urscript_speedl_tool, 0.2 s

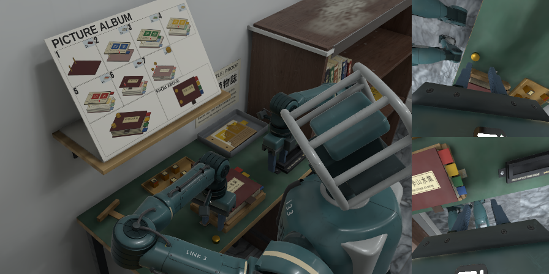R 218 859 990, 1 100 0, 68 0 74, 46. L 21 910 799, 0 100 0, -86 0 50, 38. Base. Camera 970, 0 61 79, 100 0 0

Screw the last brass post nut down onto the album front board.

speedl(in_tool([0.000, 0.000, 0.000, 0.00, 0.00, 0.00]), a=5) # right
rq_move(148) # right
speedl(in_tool([0.044, -0.060, 0.065, -0.01, 0.03, -0.62]), a=5) # left
rq_move(168) # left
set_base([0.000, 0.000, 0.00])
